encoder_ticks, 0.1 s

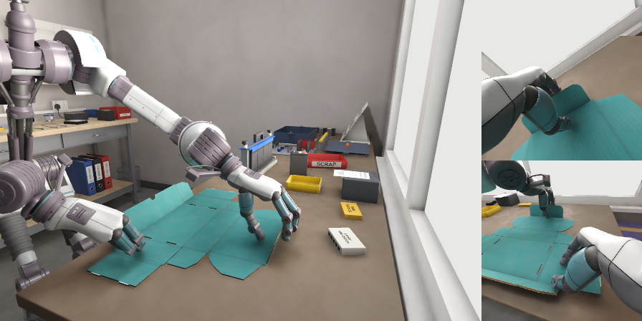R joints 55 46 -47 111 52 -48 49, 670 -73 20, -10 54 -83, 98 18 0, 16, tips 27 31 153, 24 81 153, 9 54 91. L joints 74 25 -55 82 8 -67 60, 932 128 38, 27 6 -96, -94 -19 -27, 43, tips 21 -28 153, 30 -92 155, 6 -91 154. Torso joints 471. Base. Camera 1187 -388 364, -53 81 -26, 83 55 0
2672,2570,1509,3307,2642,1498,2605,16,27,31,153,24,81,153,9,54,91,2891,2337,1421,2976,2139,1282,2730,43,21,-28,153,30,-92,155,6,-91,154,471,0,0,2048

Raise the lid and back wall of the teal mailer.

2664,2563,1504,3299,2625,1506,2606,22,22,28,154,23,87,154,9,54,91,2948,2300,1444,2869,2322,1220,2618,44,21,-26,153,30,-89,155,6,-90,154,471,0,0,2048
